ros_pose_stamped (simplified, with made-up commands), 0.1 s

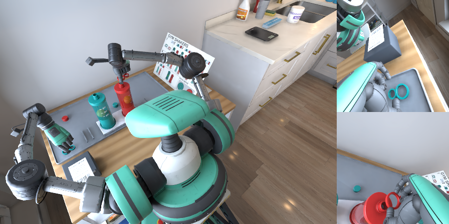R 575 -32 254, 0 -1 -100, 91 -42 0, 20, tips 17 22 107, 17 71 107, 7 44 65, -10 42 58, -22 41 53. L 540 353 39, 8 1 -100, 96 25 8, 29, tips 16 -16 107, 16 -78 108, 6 -44 74, -10 -40 66, -21 -39 60. Base. Camera -116 193 786, 53 -39 -75, -61 -79 -2
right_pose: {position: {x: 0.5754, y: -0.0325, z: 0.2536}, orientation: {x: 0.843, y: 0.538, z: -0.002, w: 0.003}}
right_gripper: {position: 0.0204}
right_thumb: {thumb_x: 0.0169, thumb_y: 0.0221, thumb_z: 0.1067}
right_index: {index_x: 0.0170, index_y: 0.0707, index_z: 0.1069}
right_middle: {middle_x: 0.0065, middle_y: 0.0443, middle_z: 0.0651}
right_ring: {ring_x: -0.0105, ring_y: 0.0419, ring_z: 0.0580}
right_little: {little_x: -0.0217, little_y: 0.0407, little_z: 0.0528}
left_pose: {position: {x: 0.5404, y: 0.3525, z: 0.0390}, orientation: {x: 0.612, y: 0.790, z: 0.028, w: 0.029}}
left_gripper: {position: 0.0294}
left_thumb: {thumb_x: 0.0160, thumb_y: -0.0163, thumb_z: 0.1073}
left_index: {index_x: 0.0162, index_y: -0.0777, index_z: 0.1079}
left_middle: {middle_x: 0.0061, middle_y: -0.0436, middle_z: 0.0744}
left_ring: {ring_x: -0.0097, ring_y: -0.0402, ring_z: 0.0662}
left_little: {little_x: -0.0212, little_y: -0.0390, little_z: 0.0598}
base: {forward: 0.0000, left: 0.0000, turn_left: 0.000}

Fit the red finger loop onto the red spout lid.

right_pose: {position: {x: 0.5697, y: -0.0233, z: 0.2510}, orientation: {x: 0.849, y: 0.528, z: -0.002, w: 0.002}}
right_gripper: {position: 0.0051}
right_thumb: {thumb_x: 0.0174, thumb_y: 0.0256, thumb_z: 0.1061}
right_index: {index_x: 0.0177, index_y: 0.0666, index_z: 0.1056}
right_middle: {middle_x: 0.0065, middle_y: 0.0445, middle_z: 0.0652}
right_ring: {ring_x: -0.0107, ring_y: 0.0421, ring_z: 0.0578}
right_little: {little_x: -0.0211, little_y: 0.0409, little_z: 0.0534}
left_pose: {position: {x: 0.5403, y: 0.3519, z: 0.0386}, orientation: {x: 0.613, y: 0.789, z: 0.028, w: 0.029}}
left_gripper: {position: 0.0295}
left_thumb: {thumb_x: 0.0160, thumb_y: -0.0163, thumb_z: 0.1069}
left_index: {index_x: 0.0164, index_y: -0.0772, index_z: 0.1079}
left_middle: {middle_x: 0.0061, middle_y: -0.0437, middle_z: 0.0745}
left_ring: {ring_x: -0.0098, ring_y: -0.0402, ring_z: 0.0663}
left_little: {little_x: -0.0210, little_y: -0.0390, little_z: 0.0598}
